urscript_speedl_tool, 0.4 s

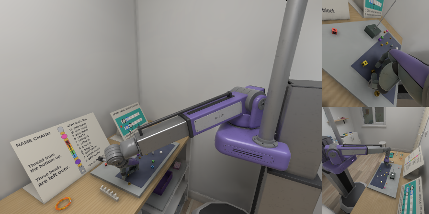R -168 571 638, 0 100 0, 33 0 94, 5, tips 17 30 104, 18 65 105, 7 36 87, -9 31 78, -18 32 70. Camera 1398, 0 30 95, 100 0 0

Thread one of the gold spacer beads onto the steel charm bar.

speedl(in_tool([0.002, -0.001, 0.021, 0.00, 0.00, 0.00]), a=5)
rq_move(241)
set_thumb([0.000, 0.000, 0.000])
set_index([0.000, 0.000, 0.000])
set_middle([0.000, 0.000, 0.000])
set_ring([0.000, 0.000, 0.000])
set_little([0.000, 0.000, 0.000])
